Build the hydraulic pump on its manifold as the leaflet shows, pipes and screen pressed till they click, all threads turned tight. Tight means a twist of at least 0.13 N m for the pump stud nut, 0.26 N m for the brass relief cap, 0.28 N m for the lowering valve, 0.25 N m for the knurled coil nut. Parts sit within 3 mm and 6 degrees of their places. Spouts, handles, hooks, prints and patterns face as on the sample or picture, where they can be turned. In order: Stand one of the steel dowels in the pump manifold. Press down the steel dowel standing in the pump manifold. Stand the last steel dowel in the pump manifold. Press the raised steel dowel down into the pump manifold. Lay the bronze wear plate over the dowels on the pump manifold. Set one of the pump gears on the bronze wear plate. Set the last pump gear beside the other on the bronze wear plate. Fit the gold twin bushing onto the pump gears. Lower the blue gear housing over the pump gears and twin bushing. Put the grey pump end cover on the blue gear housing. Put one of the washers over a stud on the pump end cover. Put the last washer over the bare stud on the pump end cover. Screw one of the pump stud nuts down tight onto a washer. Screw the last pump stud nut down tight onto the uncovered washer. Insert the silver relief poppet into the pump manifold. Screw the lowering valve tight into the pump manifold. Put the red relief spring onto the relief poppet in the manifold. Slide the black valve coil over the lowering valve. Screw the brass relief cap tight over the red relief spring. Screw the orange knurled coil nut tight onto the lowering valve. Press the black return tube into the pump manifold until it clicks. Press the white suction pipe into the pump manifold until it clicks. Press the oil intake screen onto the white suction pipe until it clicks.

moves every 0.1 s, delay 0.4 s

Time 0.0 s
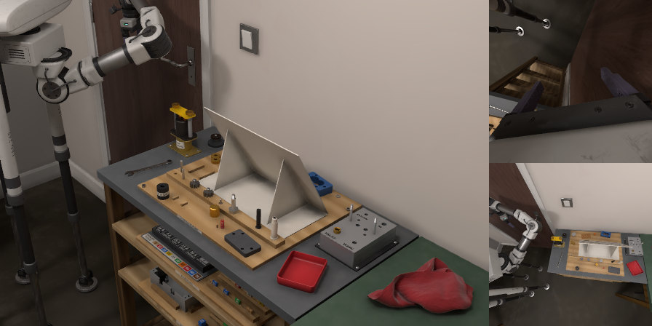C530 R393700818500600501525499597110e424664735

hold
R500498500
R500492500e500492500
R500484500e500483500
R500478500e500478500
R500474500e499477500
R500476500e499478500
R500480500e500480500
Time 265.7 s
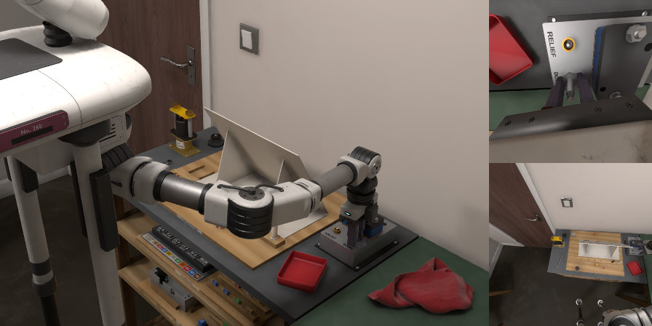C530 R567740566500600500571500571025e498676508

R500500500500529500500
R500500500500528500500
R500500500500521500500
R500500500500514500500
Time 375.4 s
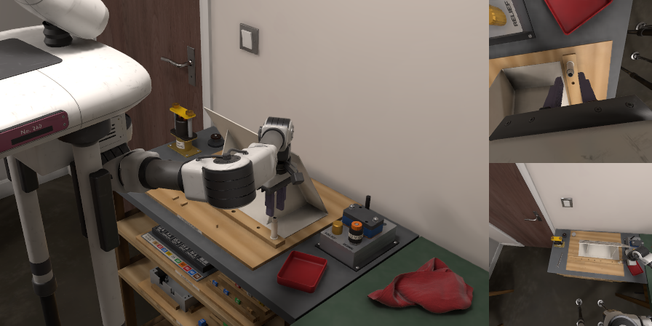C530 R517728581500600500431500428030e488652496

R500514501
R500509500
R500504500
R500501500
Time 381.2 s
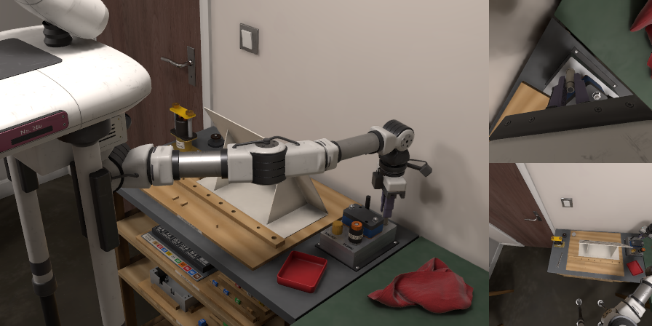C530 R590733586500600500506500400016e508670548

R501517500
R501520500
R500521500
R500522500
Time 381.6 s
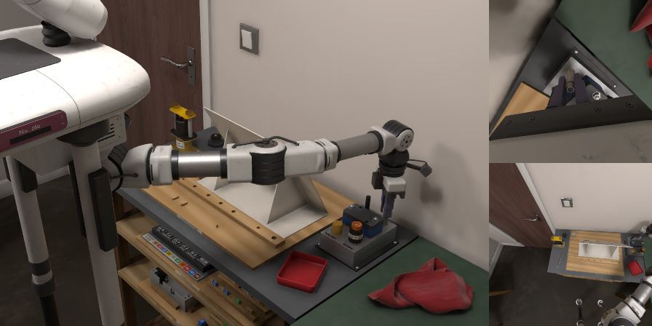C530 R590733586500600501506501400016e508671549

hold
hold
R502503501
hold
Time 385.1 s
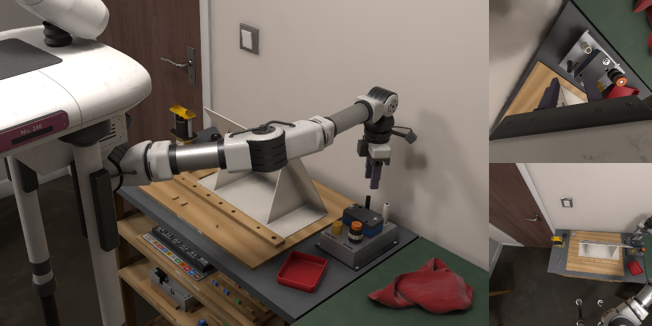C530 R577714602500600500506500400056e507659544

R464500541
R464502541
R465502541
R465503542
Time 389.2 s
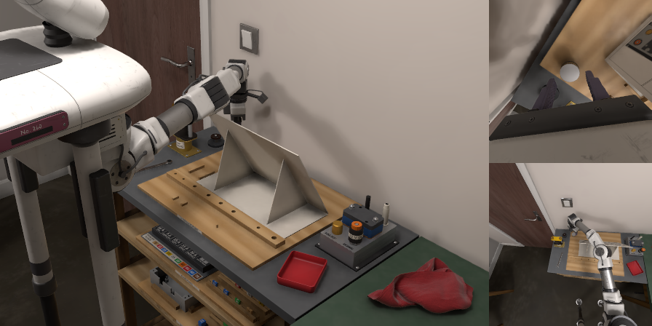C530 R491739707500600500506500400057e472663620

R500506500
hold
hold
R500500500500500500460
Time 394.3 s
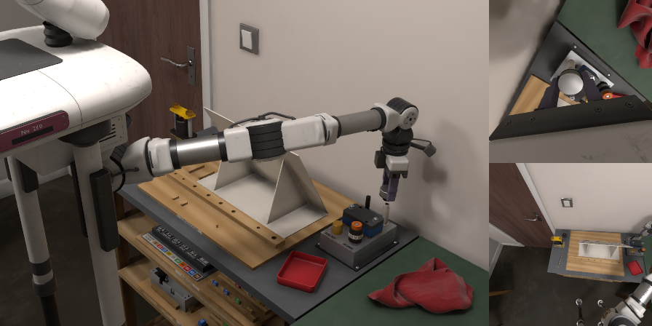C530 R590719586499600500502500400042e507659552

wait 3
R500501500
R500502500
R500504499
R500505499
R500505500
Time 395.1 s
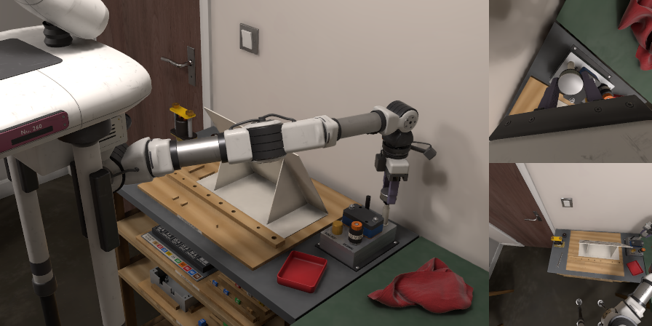C530 R590720587500600500502500400042e507659552

R500505500
R500506500
R500506500
R500505500
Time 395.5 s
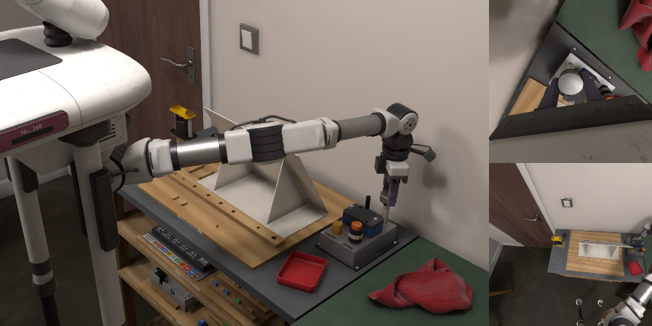C530 R590722586500600500502500400042e507660551

R500505500
R500507500
R500509500
R500511500
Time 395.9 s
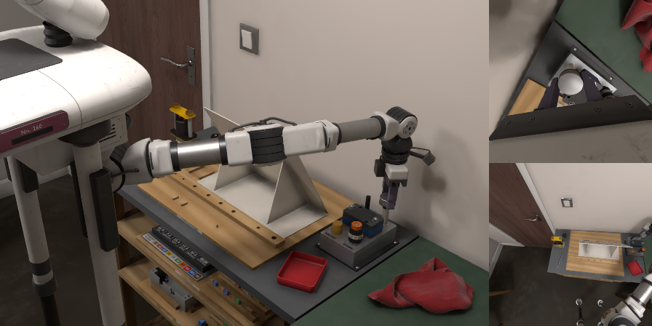C530 R590724586500600500502500400042e507661551

R500513500
R500515500
R500518500
R500520500
R500522500499500501500
hold
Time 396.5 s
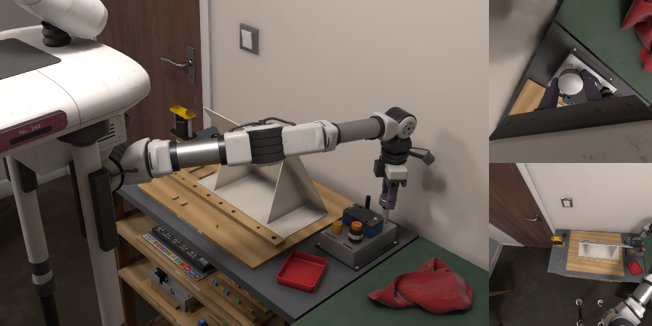C530 R590724586500600500502500400042e507661551

R500523500
hold
hold
R502503501500500500500
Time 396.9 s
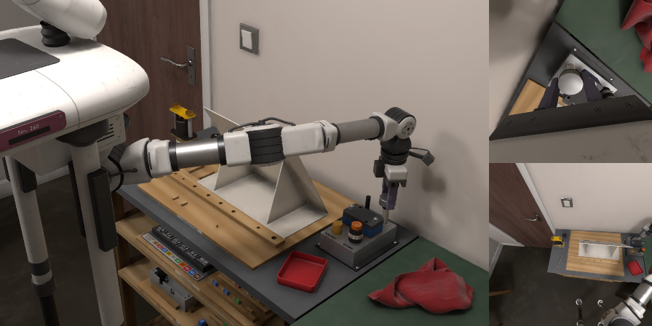C530 R590724586501600500502500400042e507661551

hold
R502503500500500500500
hold
R500501500500500500500
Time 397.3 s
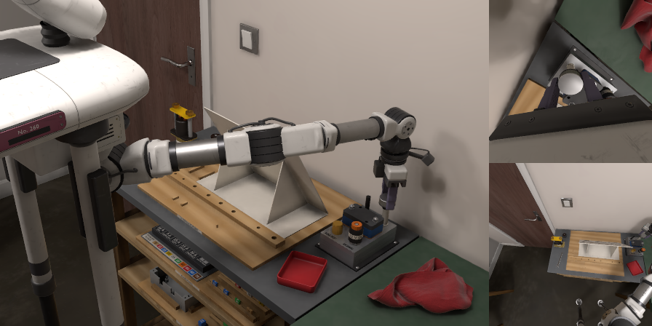C530 R590724586500600500502500400042e507661551

hold
hold
hold
hold
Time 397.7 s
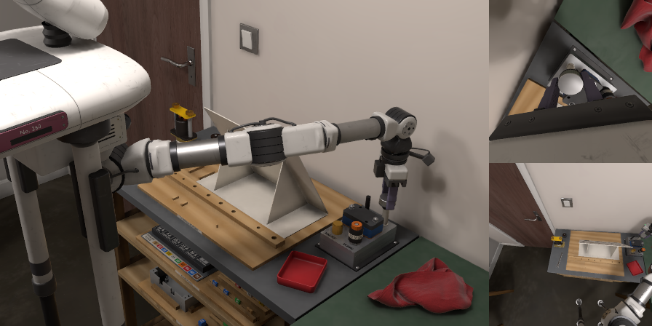C530 R590724586500600500502500400042e507661551

R501501500500500500510
R501501500500500500507
hold
hold
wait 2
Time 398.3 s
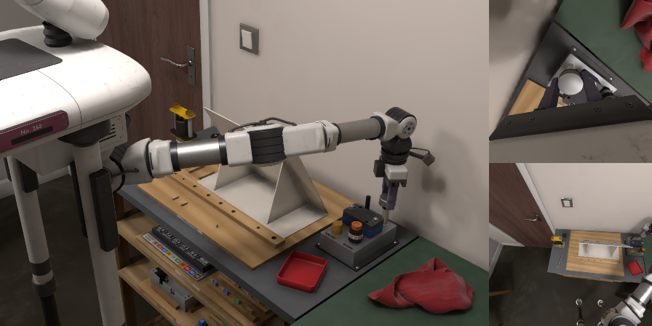C530 R590724586500600500502500400042e507661551

hold
hold
R500502500
R500500500
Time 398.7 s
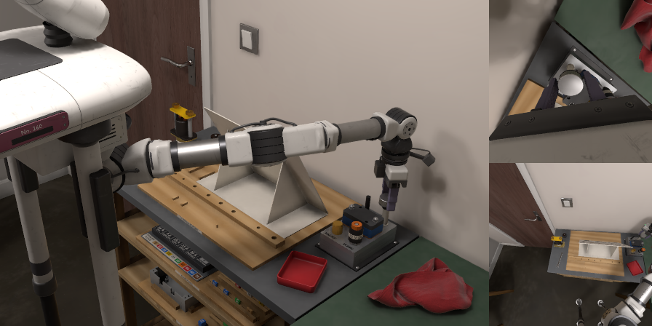C530 R590724586500600500502500400049e507661551

R500485500
R498468499
R490463492
R481467483
R472474474
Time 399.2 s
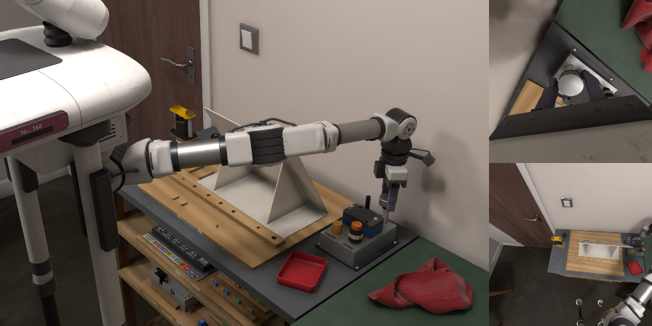C530 R590724586500600500502500400049e507660551

R465479468
R460485465e477475440
R459488465e477489441
R462491467e479503445
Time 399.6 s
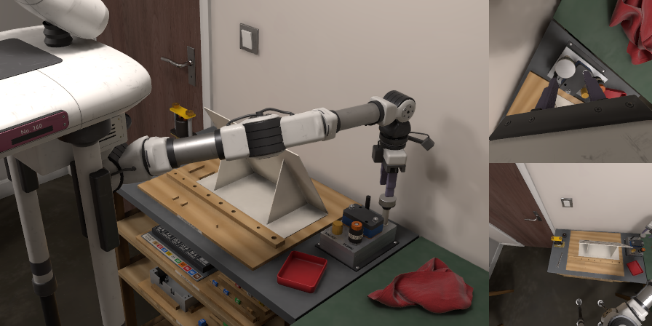C530 R585709582501600500502500400049e503647536

R467493470e481508453
R476496478e484503469
R485498487e489499483
R493499494
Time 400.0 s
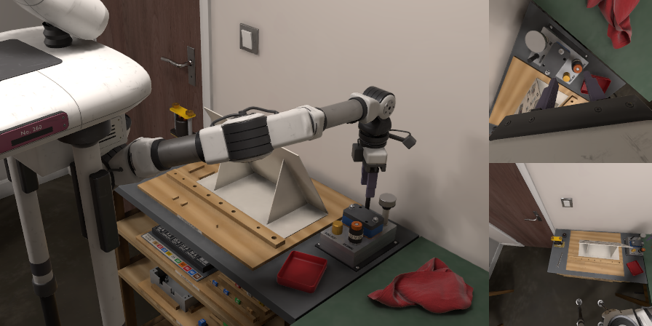C530 R568702567501600500502500400049e493641511

hold
hold
hold
hold
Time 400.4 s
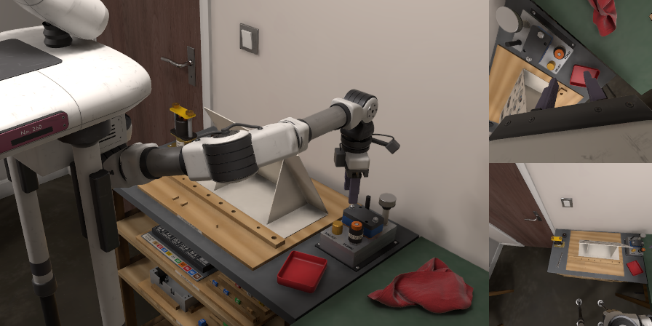C530 R559700559501600500502500400049e488641502

hold
hold
hold
hold
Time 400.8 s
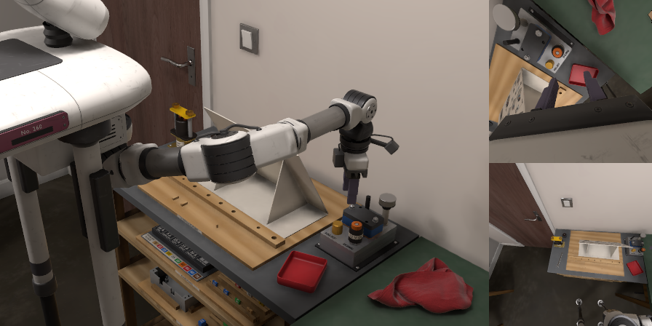C530 R559700559500600500502500400049e488641502

hold
hold
hold
hold
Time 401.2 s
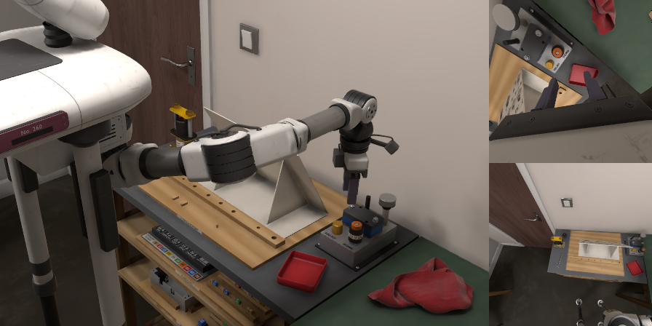C530 R559700559500600500502500400049e488641502

hold
hold
hold
hold
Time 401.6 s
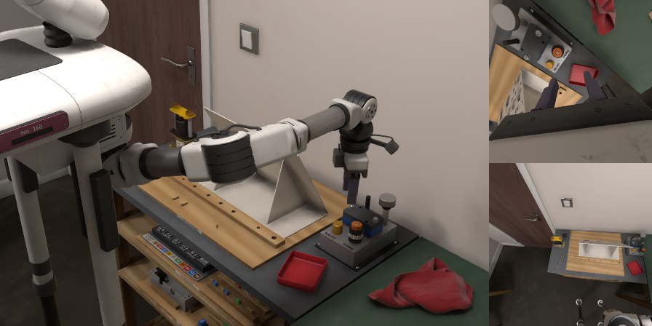C530 R559700559500600500502500400049e488641502

done
